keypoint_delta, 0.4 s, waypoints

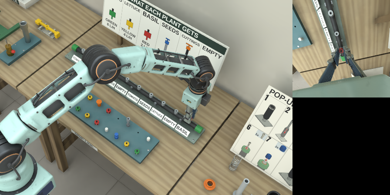R 237 1216 792, 1 100 0, 61 0 79, 17. Base. Camera 1290, 5 81 58, 100 -6 0

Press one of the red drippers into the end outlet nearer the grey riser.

R500519499509500514488500486 B500500500
